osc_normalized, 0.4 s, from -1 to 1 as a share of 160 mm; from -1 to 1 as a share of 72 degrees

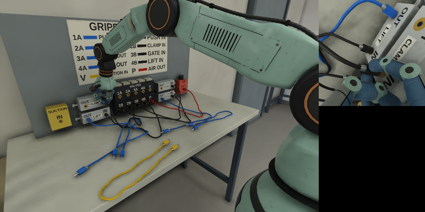R 727 106 127, 31 0 -95, 95 1 31, 19, tips 0 28 102, 12 -3 141, -12 -2 142. Base. Camera -42 385 413, 72 -58 -37, -63 -78 -1

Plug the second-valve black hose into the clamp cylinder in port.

[0.040, -0.004, 0.004, 0.000, 0.000, 0.000, 0.94, 0.000, 0.000, 0.000, 0.000, 0.000, 0.000, 0.000, 0.000, 0.000, 0.000, 0.000, 0.000]
